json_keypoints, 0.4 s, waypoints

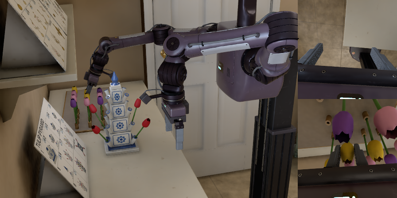R 687 -492 144, 43 -3 -90, 7 100 0, 30. L 445 334 298, 0 0 -100, 0 -100 0, 110. Base. Camera 703 1285 852, -18 -90 -40, -98 21 -5
{"right": {"points": [634.8, -488.1, 251.7, 685.1, -516.6, 143.7, 688.5, -467.2, 143.6]}, "left": {"points": [444.9, 334.0, 417.9, 444.6, 268.9, 297.9, 444.6, 398.9, 297.9]}, "base": [0.0, 0.0, 0.000]}

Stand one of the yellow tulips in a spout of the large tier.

{"right": {"points": [621.8, -494.5, 404.6, 681.4, -511.3, 299.2, 673.5, -465.5, 297.7]}}
